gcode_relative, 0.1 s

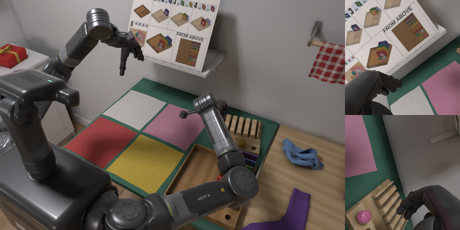R 642 -208 170, 19 -39 -90, 89 45 0, 44, tips 15 17 125, 24 76 126, 6 77 125, -10 40 66, -21 39 60. L 514 117 423, 0 0 -100, -100 0 0, 96, tips 15 12 123, 21 -106 124, 4 -106 125, -13 -107 122, -28 -104 102. Base. Camera -153 -475 956, 63 40 -67, 51 -86 -3

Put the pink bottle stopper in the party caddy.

T1 G91 G1 X5.6 Y2.3 Z-10.4 A0.2 B0.3 C-0.8 S44.3
